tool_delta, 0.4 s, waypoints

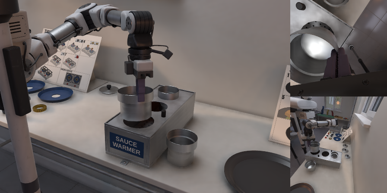R -6 358 800, 3 99 -12, 28 -12 -95, 2. Base. Camera 1445, 1 41 91, 100 -2 0

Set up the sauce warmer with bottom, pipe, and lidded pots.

R510497517501501500498 B500500500
